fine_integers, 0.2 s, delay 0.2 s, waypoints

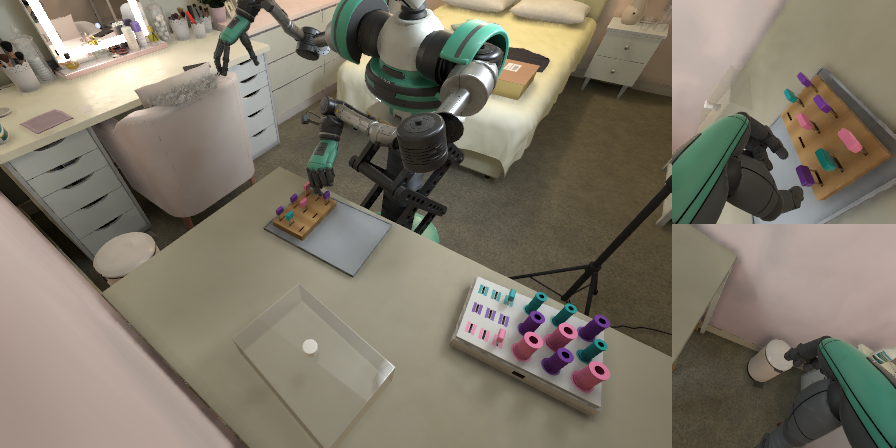R 382 -404 307, 0 0 -100, 100 0 0, 96, tips 15 -12 123, 21 106 124, 4 106 125, -13 107 122, -28 104 102. L 390 40 93, -7 24 -97, -96 -29 0, 21, tips 15 -22 124, 15 -72 125, 6 -43 74, -10 -40 66, -21 -39 59. Base. Camera 823 643 719, -42 -54 -73, -78 63 -2
38205,-40401,30655,-22207,-22220,7,9600,1493,-1203,12306,2112,10564,12424,395,10632,12533,-1255,10668,12163,-2815,10435,10223,39017,3986,9282,-23899,17730,3050,2117,1514,-2151,12448,1513,-7200,12542,621,-4335,7393,-996,-3981,6592,-2102,-3895,5933,0,0,0

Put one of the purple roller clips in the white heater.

38207,-40427,30643,-22205,-22220,-7,9600,1492,-1200,12307,2112,10562,12425,393,10631,12533,-1256,10666,12164,-2816,10434,10224,38972,3808,7667,-24000,17728,3054,2148,1480,-2085,12451,1506,-7105,12537,623,-4378,7325,-1015,-4005,6534,-2162,-3973,5807,1,-4,-9
